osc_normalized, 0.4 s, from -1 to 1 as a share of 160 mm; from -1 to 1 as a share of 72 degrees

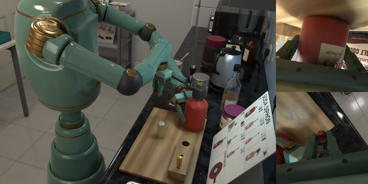R 419 15 127, 1 0 -100, -77 64 -1, 21. L 592 -58 59, 44 -76 -48, 87 49 1, 92. Base. Camera 465 -1059 740, -11 86 -50, 99 15 4

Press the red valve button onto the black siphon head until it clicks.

[0.066, -0.051, 0.503, 0.006, -0.002, 0.345, 1.00, 0.000, 0.000, 0.000, 0.000, 0.000, 0.000, -0.49, 0.000, 0.000, 0.000]
